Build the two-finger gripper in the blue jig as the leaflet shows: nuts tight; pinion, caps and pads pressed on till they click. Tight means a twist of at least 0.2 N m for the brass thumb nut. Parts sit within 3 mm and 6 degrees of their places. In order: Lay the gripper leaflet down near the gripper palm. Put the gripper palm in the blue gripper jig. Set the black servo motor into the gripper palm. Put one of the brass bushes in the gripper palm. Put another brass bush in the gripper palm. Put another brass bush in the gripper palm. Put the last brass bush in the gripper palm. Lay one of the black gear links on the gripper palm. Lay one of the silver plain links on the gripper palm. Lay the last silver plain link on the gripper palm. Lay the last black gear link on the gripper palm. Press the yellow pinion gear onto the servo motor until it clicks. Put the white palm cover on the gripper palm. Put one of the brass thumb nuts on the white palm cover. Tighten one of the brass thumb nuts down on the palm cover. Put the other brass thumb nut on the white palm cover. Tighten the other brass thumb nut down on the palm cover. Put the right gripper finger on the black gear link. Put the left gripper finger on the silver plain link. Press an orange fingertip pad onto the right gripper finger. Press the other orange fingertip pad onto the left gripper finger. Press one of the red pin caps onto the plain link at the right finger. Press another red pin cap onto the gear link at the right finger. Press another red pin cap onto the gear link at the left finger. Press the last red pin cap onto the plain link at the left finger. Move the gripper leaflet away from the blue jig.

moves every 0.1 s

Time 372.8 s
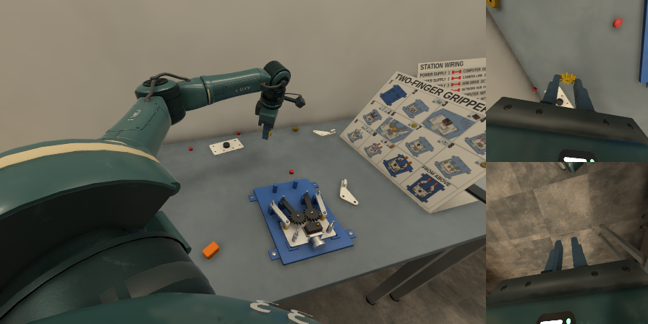C541 R616586216499600499474501597018e607544143 L523601398499598521478520405028e459549350 E546540

L517502450487459488500
L517502450487459491500
L517501450486459492500e499503500
L517501450485459494500e499500500
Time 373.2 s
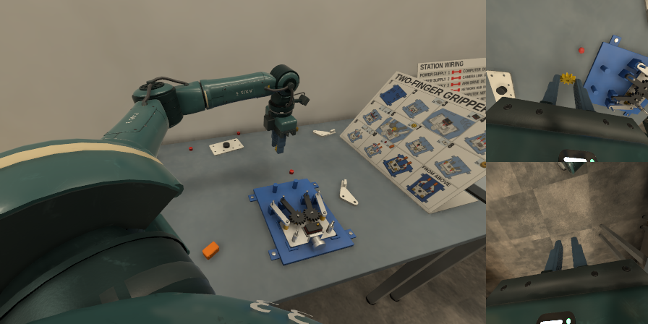C541 R616586216499600499474501597018e607544143 L530601376506600503538501408028e457550350 E546540

L517501450485459495500e500502500
L517500450484459497500
L516500450483459499500
L516500450482459501500
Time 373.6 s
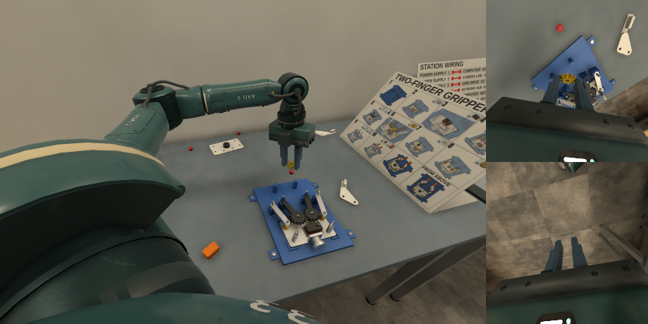C541 R616586216499600499474501597018e607544143 L537601355513598486583481448028e456552349 E546540

L517500451482459503500
L517500451481460505500
L517499450481461506500
L517500450480461508500
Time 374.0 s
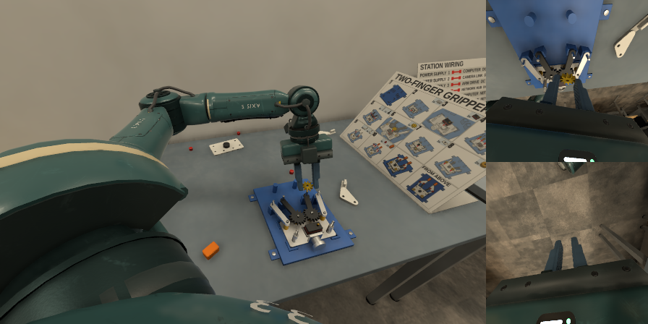C541 R616586216499600499474501597018e607544143 L545601334520593469598482509028e458555349 E546540

L516502454480464509500
L513513461483470509500
L509524471487478507500
L505527485493488504500
